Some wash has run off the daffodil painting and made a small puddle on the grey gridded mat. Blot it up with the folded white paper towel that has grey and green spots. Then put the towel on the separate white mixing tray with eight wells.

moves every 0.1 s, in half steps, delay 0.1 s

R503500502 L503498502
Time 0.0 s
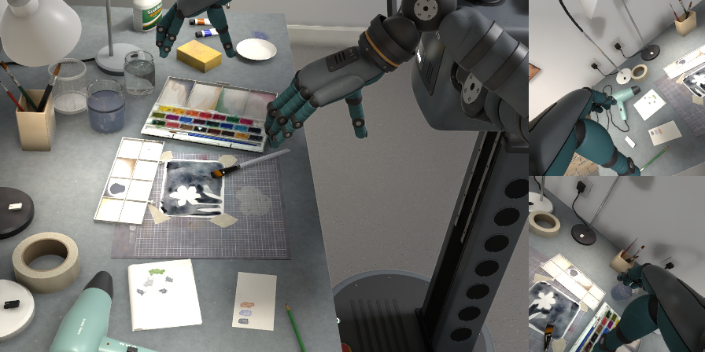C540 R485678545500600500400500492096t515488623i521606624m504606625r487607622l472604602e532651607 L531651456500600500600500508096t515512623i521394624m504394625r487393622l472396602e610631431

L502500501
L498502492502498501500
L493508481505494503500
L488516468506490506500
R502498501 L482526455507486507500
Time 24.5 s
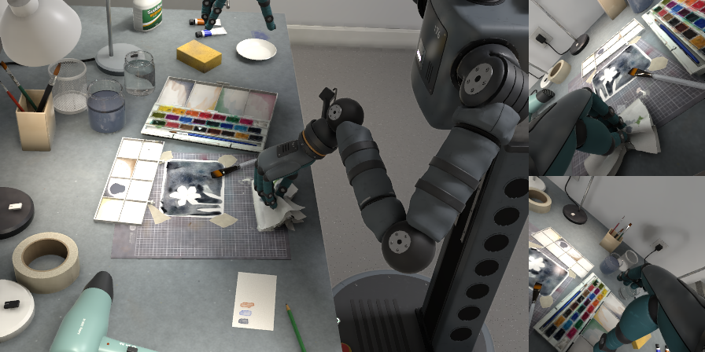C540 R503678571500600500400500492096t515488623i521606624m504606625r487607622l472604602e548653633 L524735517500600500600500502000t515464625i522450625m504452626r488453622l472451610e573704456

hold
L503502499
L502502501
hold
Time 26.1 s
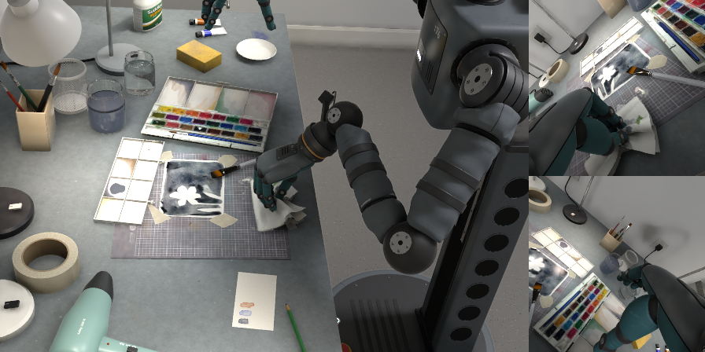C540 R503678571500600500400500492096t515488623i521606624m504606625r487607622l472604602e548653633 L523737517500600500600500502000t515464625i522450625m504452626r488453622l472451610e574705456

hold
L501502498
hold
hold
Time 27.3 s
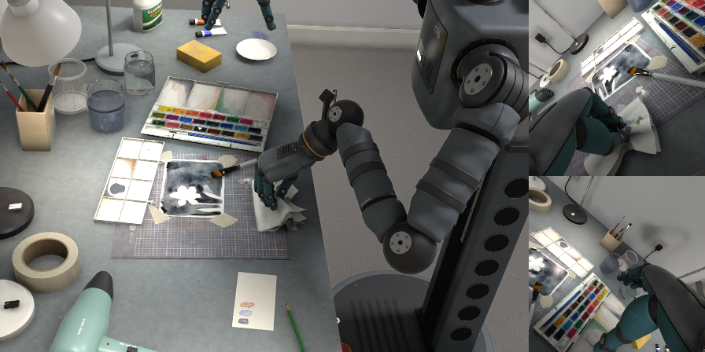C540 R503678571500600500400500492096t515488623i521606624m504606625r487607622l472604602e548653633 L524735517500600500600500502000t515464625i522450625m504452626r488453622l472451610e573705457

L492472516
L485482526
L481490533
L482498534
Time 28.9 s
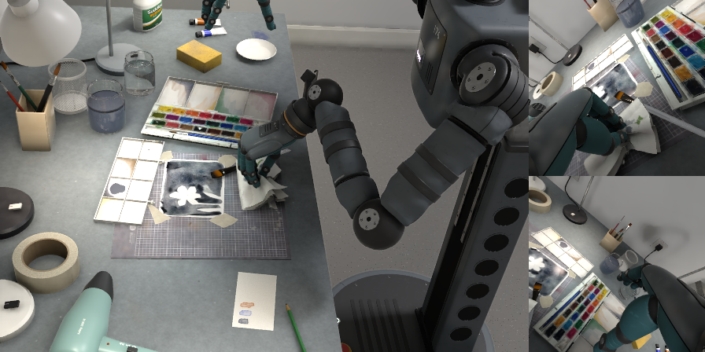C540 R503678571500600500400500492096t515488623i521606624m504606625r487607622l472604602e548653633 L516735530500600500600500502000t515464625i522450625m504452626r488453622l472451610e563706470

L501502498
hold
hold
L503502499
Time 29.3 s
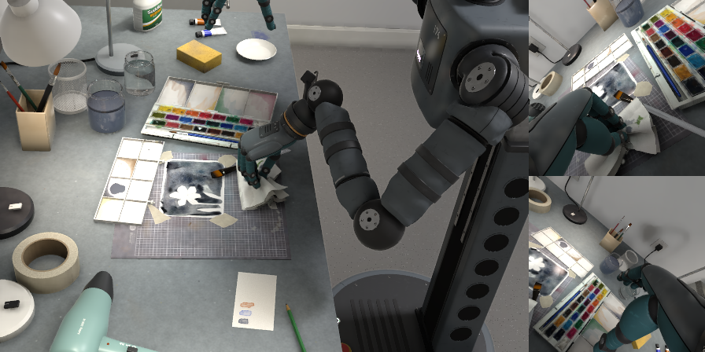C540 R503678572500600500400500492096t515488623i521606624m504606625r487607622l472604602e548653633 L516735530500600500600500502000t515464625i522450625m504452626r488453622l472451610e564706470

hold
hold
L501500498
L501502498
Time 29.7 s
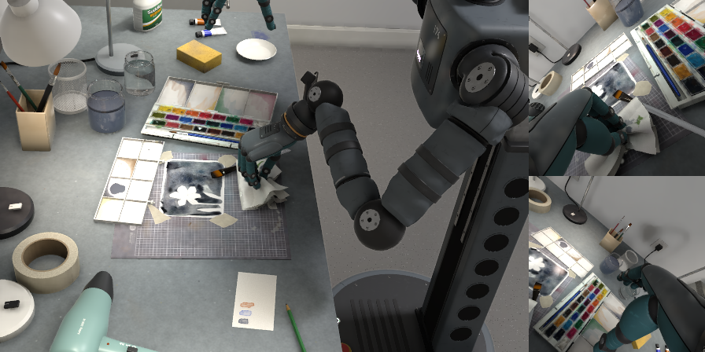C540 R503678572500600500400500492096t515488623i521606624m504606625r487607622l472604602e548653633 L516735530500600500600500502000t515464625i522450625m504452626r488453622l472451610e564707470

hold
hold
L501502498
hold
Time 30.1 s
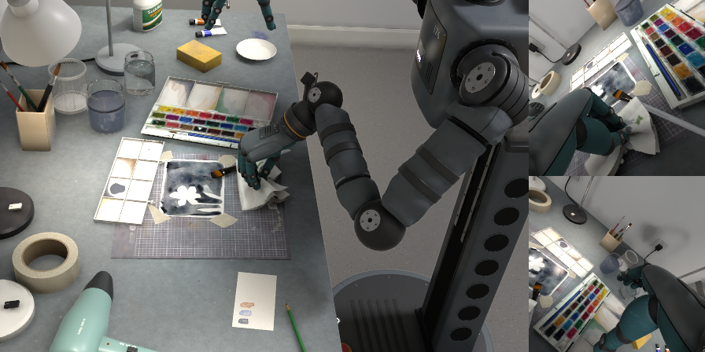C540 R503678571500600500400500492096t515488623i521606624m504606625r487607622l472604602e548653633 L516736530500600500600500502000t515464625i522450625m504452626r488453622l472451610e564707470

hold
L503500499
L503502499
hold
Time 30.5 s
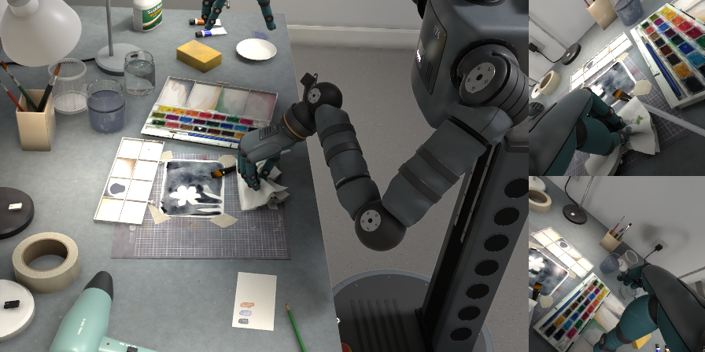C540 R503678571500600500400500492096t515488623i521606624m504606625r487607622l472604602e548653633 L516736530500600500600500502000t515464625i522450625m504452626r488453622l472451610e564707470

L501502498
hold
hold
L503502499
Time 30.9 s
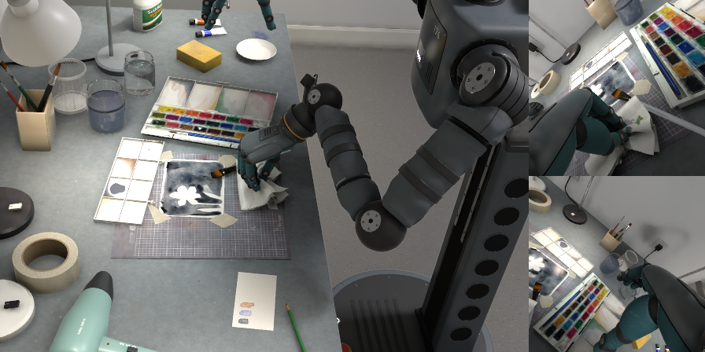C540 R503678571500600500400500492096t515488623i521606624m504606625r487607622l472604602e548653633 L516737530500600500600500502000t515464625i522450625m504452626r488453622l472451610e564707469

hold
hold
hold
L501502498
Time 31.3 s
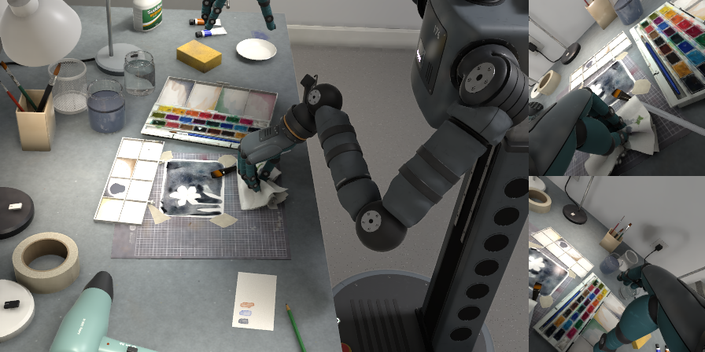C540 R503678571500600500400500492096t515488623i521606624m504606625r487607622l472604602e548653633 L516737530500600500600500502000t515464625i522450625m504452626r488453622l472451610e564707469

hold
L503498499
L503488499
L498472499
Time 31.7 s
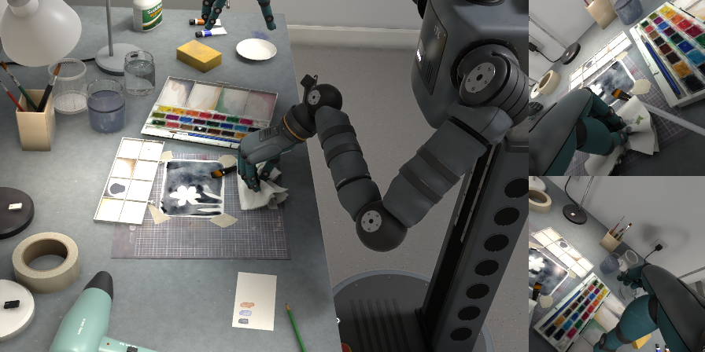C540 R503678571500600500400500492096t515488623i521606624m504606625r487607622l472604602e548653633 L516737530500600500600500502000t515464625i522450625m504452626r488453622l472451610e564707470

L491452499e474480502
L482440498
L471442497
L463452495
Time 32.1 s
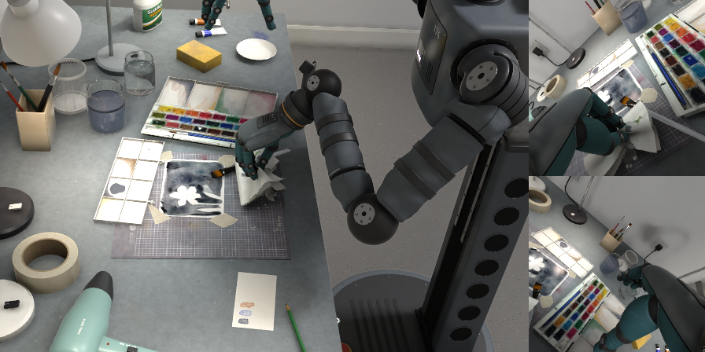C540 R503678571500600500400500492096t515488623i521606624m504606625r487607622l472604602e548653633 L514728530500600500600500502000t515464625i522450625m504452626r488453622l472451610e560703471

L467466495
L476478496
L489488498
L498496499
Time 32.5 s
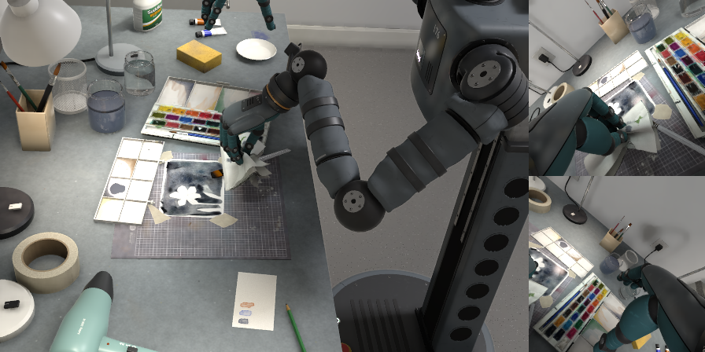C540 R503678571500600500400500492096t515488623i521606624m504606625r487607622l472604602e548653633 L506720529500600500600500502000t515464625i522450625m504452626r488453622l472451610e555699473

hold
hold
hold
hold
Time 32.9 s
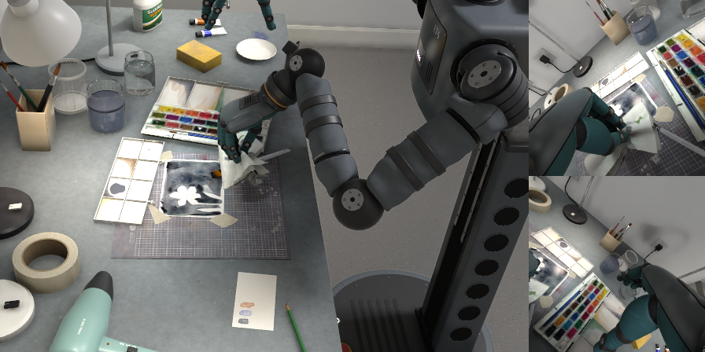C540 R503678572500600500400500492096t515488623i521606624m504606625r487607622l472604602e548653633 L506720529500600500600500502000t515464625i522450625m504452626r488453622l472451610e554699473

hold
L511506502500502500500
L519514508500504500500
L528522511500504500500
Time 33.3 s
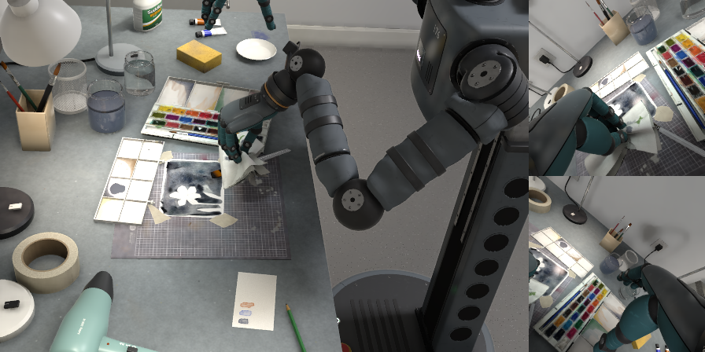C540 R503678572500600500400500492096t515488623i521606624m504606625r487607622l472604602e548653633 L506720530500600500600500501000t515464625i522450625m504452626r488453622l472451610e555699473

L532526514502506501500
L533528515502506501500
L532532514500506500500
L524534511
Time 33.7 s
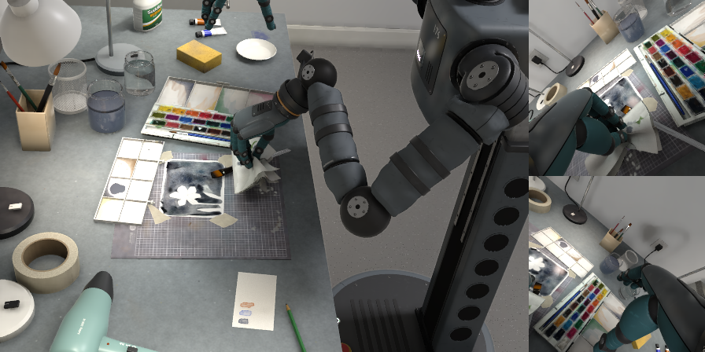C540 R503678572500600500400500492096t515488623i521606624m504606625r487607622l472604602e548653633 L513726533499600500600501497000t515464625i522450625m504452626r488453622l472451610e558703472

L514534504500504500500
L507526500
L503518499500502500500
L503510499
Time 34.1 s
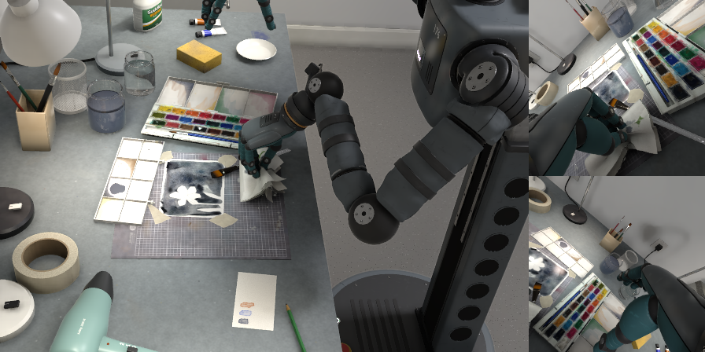C540 R503678572500600500400500492096t515488623i521606624m504606625r487607622l472604602e548653633 L516733534500600500600500494000t515464625i522450625m504452626r488453622l472451610e562706472

hold
L501500498
hold
L501500498
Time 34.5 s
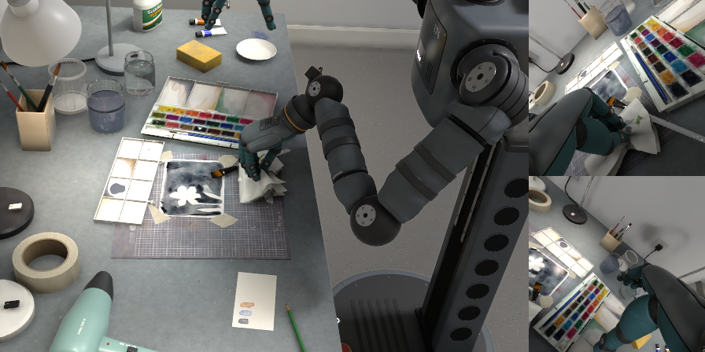C540 R503678572500600500400500492096t515488623i521606624m504606625r487607622l472604602e548653633 L516734534500600500600500494000t515464625i522450625m504452626r488453622l472451610e562706472

hold
hold
L503502499
hold
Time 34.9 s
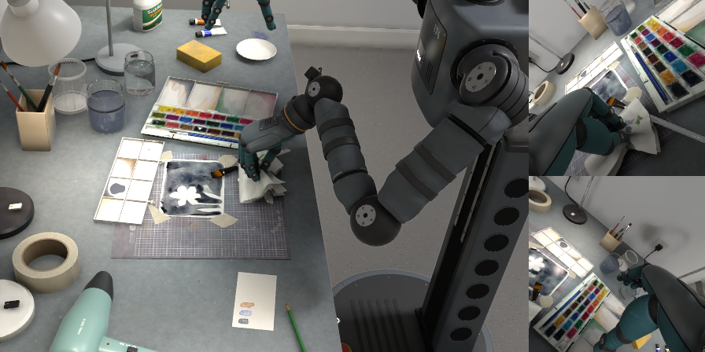C540 R503678572500600500400500492096t515488623i521606624m504606625r487607622l472604602e548653633 L516734534500600500600500494000t515464625i522450625m504452626r488453622l472451610e562706472

hold
L501500498
hold
hold
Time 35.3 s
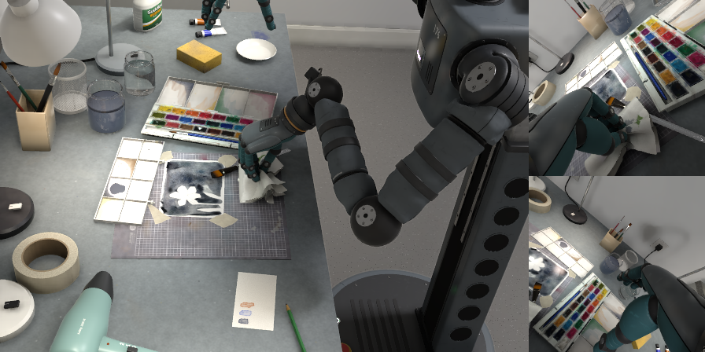C540 R503678572500600500400500492096t515488623i521606624m504606625r487607622l472604602e548653633 L516735535500600500600500494000t515464625i522450625m504452626r488453622l472451610e562706472

L503500499
L503502499
hold
hold
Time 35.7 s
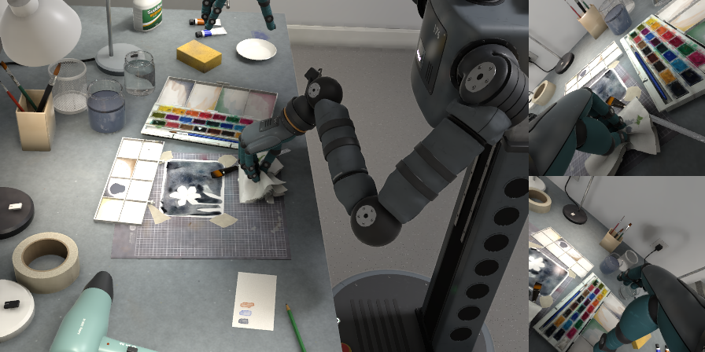C540 R503678572500600500400500492096t515488623i521606624m504606625r487607622l472604602e548653633 L516735534500600500600500494000t515464625i522450625m504452626r488453622l472451610e563706472

hold
L501500498
hold
hold
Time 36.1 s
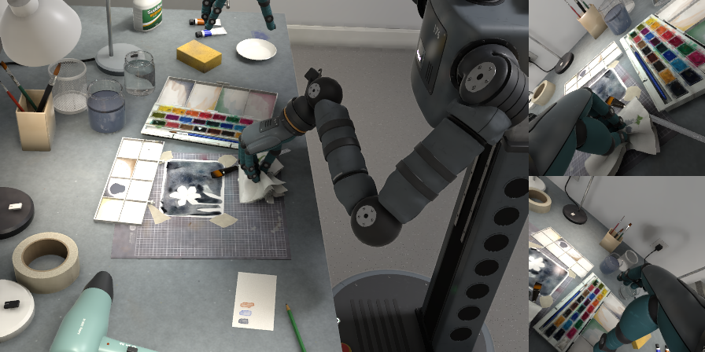C540 R503678572500600500400500492096t515488623i521606624m504606625r487607622l472604602e548653633 L516735535500600500600500494000t515464625i522450625m504452626r488453622l472451610e563706472

L503500499
hold
hold
L501500498
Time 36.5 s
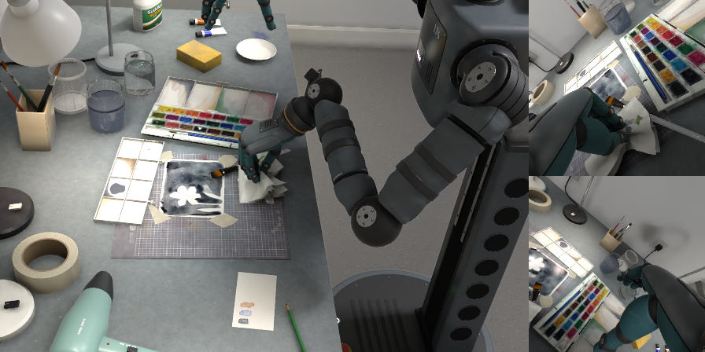C540 R503678572500600500400500492096t515488623i521606624m504606625r487607622l472604602e548653633 L516735534500600500600500494000t515464625i522450625m504452626r488453622l472451610e563706472

hold
L501502498
hold
hold
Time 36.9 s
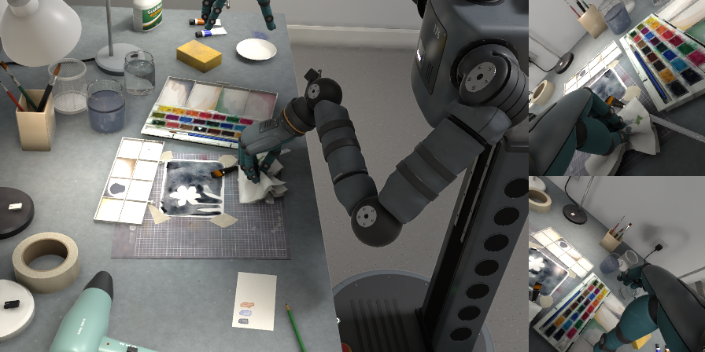C540 R503678572500600500400500492096t515488623i521606624m504606625r487607622l472604602e548653633 L516736534500600500600500494000t515464625i522450625m504452626r488453622l472451610e563706472

hold
hold
L503500499
hold
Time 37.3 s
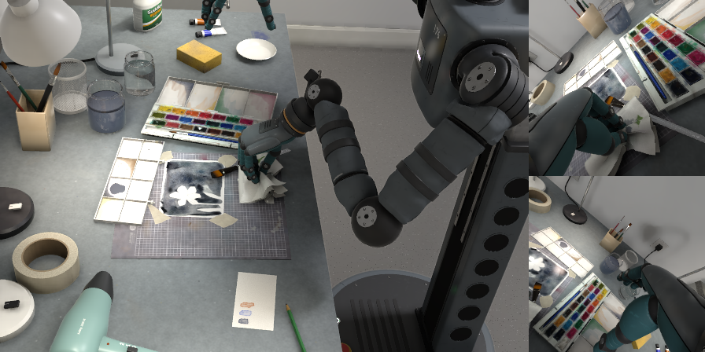C540 R503678572500600500400500492096t515488623i521606624m504606625r487607622l472604602e548653633 L516736534500600500600500494000t515464625i522450625m504452626r488453622l472451610e563707472

hold
hold
L501500498
hold
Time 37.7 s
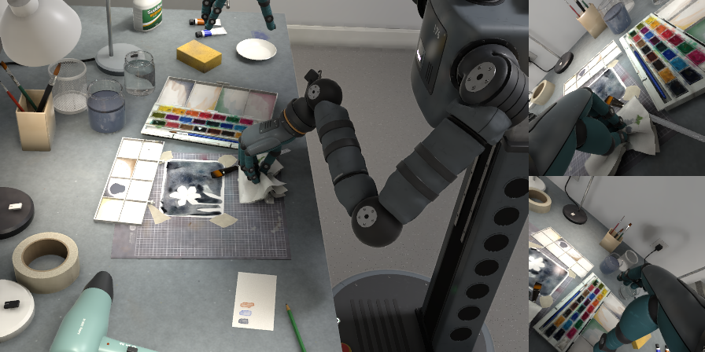C540 R503678572500600500400500492096t515488623i521606624m504606625r487607622l472604602e548653633 L516736535500600500600500494000t515464625i522450625m504452626r488453622l472451610e563707472

hold
hold
hold
L503500499
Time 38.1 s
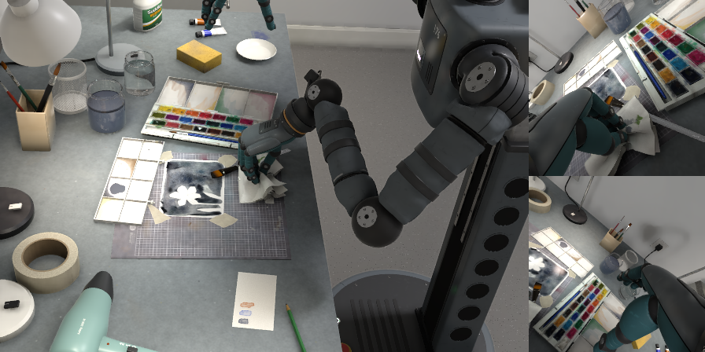C540 R503678572500600500400500492096t515488623i521606624m504606625r487607622l472604602e548653633 L516736534500600500600500494000t515464625i522450625m504452626r488453622l472451610e563707471

hold
hold
L501500498
hold
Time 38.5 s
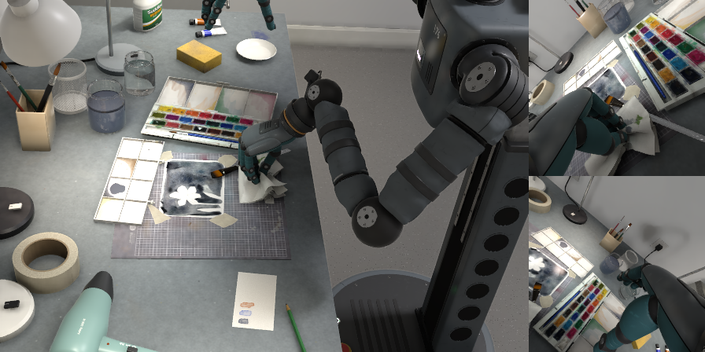C540 R503678572500600500400500492096t515488623i521606624m504606625r487607622l472604602e548653633 L516736534500600500600500494000t515464625i522450625m504452626r488453622l472451610e563707472

hold
hold
hold
L503500499
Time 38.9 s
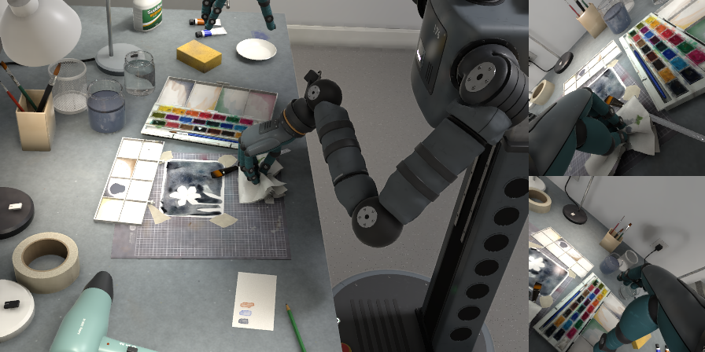C540 R503678572500600500400500492096t515488623i521606624m504606625r487607622l472604602e548653633 L516736534500600500600500494000t515464625i522450626m504452626r488453622l472451610e563707471

hold
hold
L501500498
hold
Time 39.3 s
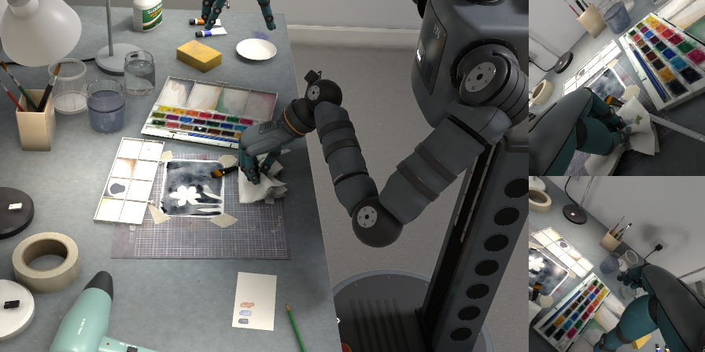C540 R503678572500600500400500492096t515488623i521606624m504606625r487607622l472604602e548653633 L516736534500600500600500494000t515464625i522450626m504452626r488453622l472451610e563707471

hold
hold
hold
hold
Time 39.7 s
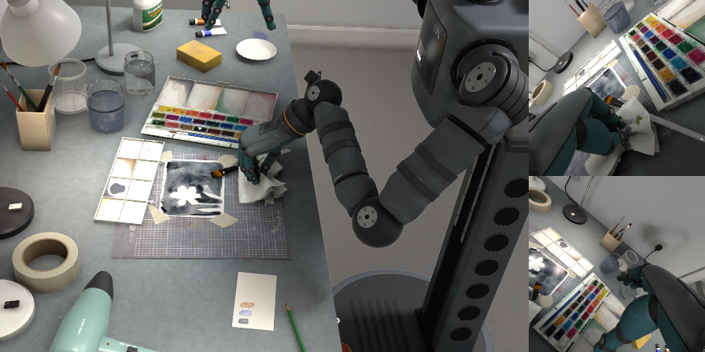C540 R503678572500600500400500492096t515488623i521606624m504606625r487607622l472604602e548653633 L516736534500600500600500494000t515464625i522450626m504452626r488453622l472451610e563707471

hold
L503500499
hold
hold
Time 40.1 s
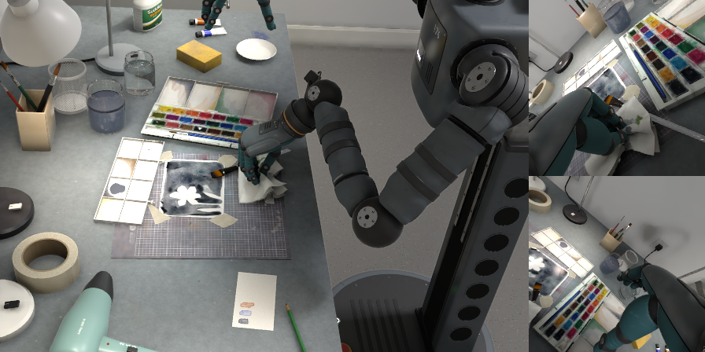C540 R503678572500600500400500492096t515488623i521606624m504606625r487607622l472604602e548653633 L516736534500600500600500494000t515464625i522450626m504452626r488453622l472451610e563707471

hold
L501500498
hold
hold
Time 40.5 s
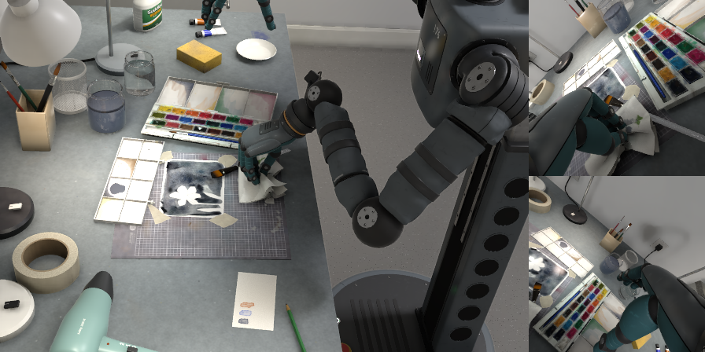C540 R503678572500600500400500492096t515488623i521606624m504606625r487607622l472604602e548653633 L516737534500600500600500494000t515464625i522450626m504452626r488453622l472451610e563707471

hold
hold
hold
L503500499
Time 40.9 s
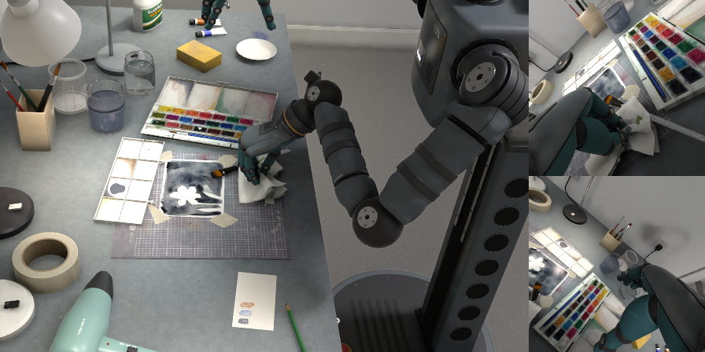C540 R503678572500600500400500492096t515488623i521606624m504606625r487607622l472604602e548653633 L516737534500600500600500494000t515464625i522450626m504452626r488453622l472451610e563707471

L503502499
hold
L501500498
hold
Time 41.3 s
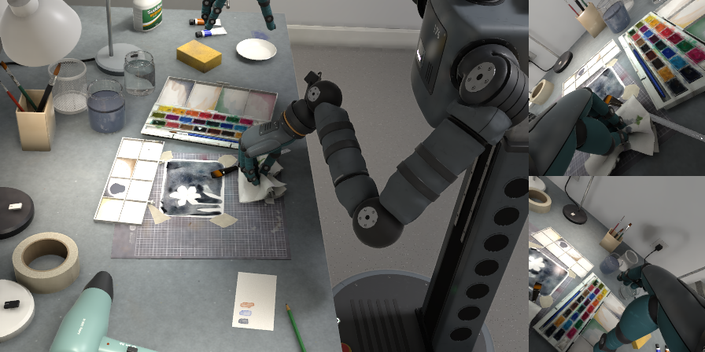C540 R503678572500600500400500492096t515488623i521606624m504606625r487607622l472604602e548653633 L516737534500600500600500494000t515464625i522450626m504452626r488453622l472451610e563707471

hold
hold
hold
hold
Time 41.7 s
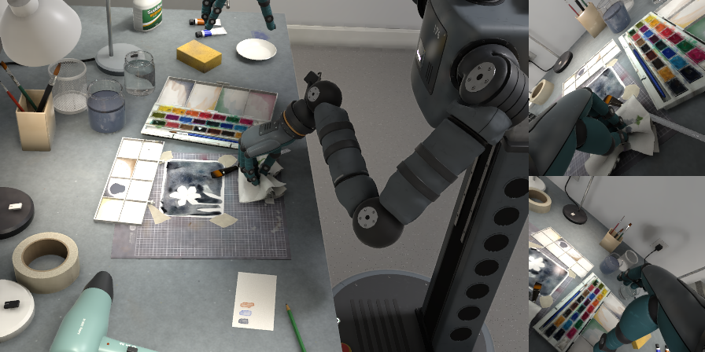C540 R503678572500600500400500492096t515488623i521606624m504606625r487607622l472604602e548653633 L516737534500600500600500494000t515464625i522450626m504452626r488453622l472451610e563707471

hold
hold
L503502499
L503500499
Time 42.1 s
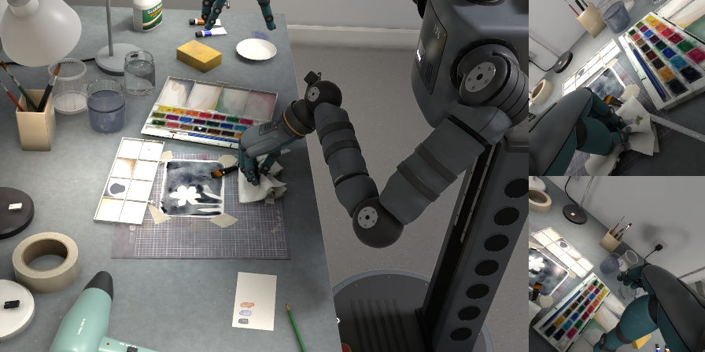C540 R503678572500600500400500492096t515488623i521606624m504606625r487607622l472604602e548653633 L516737534500600500600500494000t515464625i522450626m504452626r488453622l472451610e563707471

L501488498e491492499
L501474498e487488498
L504462493e485486497
L507454486
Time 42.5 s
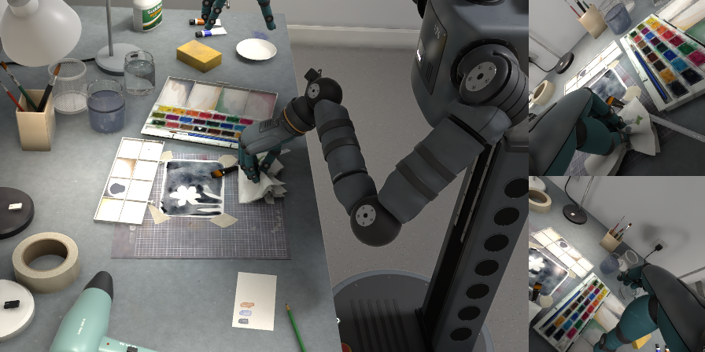C540 R503678571500600500400500492096t515488623i521606624m504606625r487607622l472604602e548653633 L516735534500600500600500494000t515464625i522450626m504452626r488453622l472451610e562706471

L511464469
L515482452500498500500
L519494443500496500500
L519498443500496500500
